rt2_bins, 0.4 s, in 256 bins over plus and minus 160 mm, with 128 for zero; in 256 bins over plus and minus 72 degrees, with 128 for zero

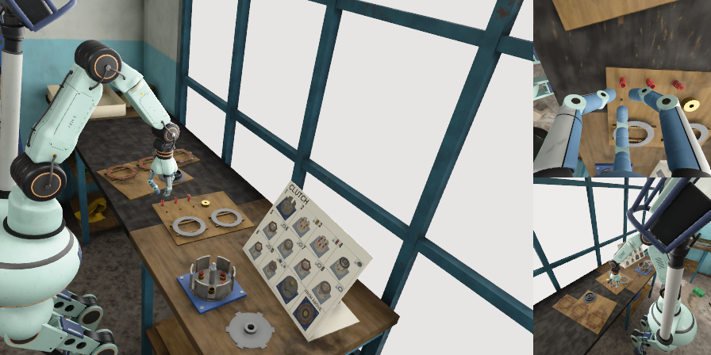R 382 69 78, -1 -1 -100, 87 -50 0, 23, tips 0 -19 147, 17 10 147, -17 10 147. Base. Camera -160 -1184 922, 56 68 -48, 81 -57 15

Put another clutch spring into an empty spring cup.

0 129 132 123 128 128 128 213 128 128 128 128 128 128 128 128 128 128 128 128
